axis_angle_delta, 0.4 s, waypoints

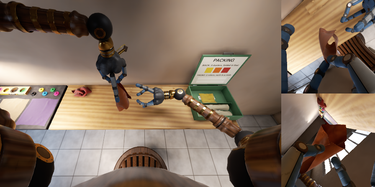R 517 12 205, 0 99 -16, -100 0 0, 30, tips 0 -25 179, 146 0 157, 0 25 178, -146 0 157. L 500 136 409, 0 0 -100, 18 -98 0, 0, tips 0 9 177, 115 0 177, -1 -9 176, -124 0 174. Base. Head 0 56. Camera 107 0 872, 56 0 -83, 0 -100 0

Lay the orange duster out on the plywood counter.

right position: -0.3 6.0 -0.8; rotation: 0.98 -0.19 -0.02 1.1; gripper: 3.0; thumb: 0.0 0.0 0.0; index: 0.0 0.0 0.0; middle: 0.0 0.0 0.0; ring: 0.0 0.0 0.0
left position: 0.0 0.0 0.0; thumb: 0.0 -1.5 -1.0; index: 0.0 0.0 0.0; middle: 0.1 2.4 -1.7; ring: -0.5 0.0 -0.3
base: 0.0 0.0 0.0
